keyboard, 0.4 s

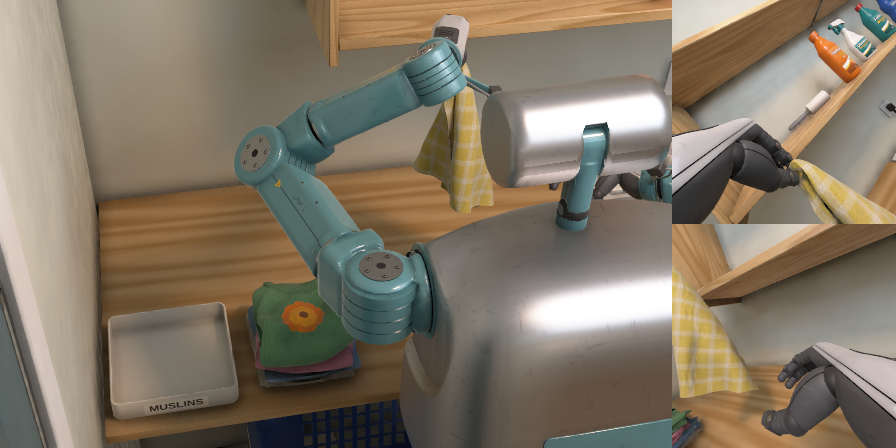R 392 1023 1315, -85 51 -14, -21 -9 97, 45, tips 15 17 124, 21 77 125, 4 77 125. L 184 771 1314, 10 81 58, -14 59 -80, 0, tips 15 -37 126, 22 -51 126, 3 -49 127. Base. Camera 1234, 1 64 77, 100 -1 0

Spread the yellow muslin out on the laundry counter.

R> s1 x1 L> d2 r3 s3
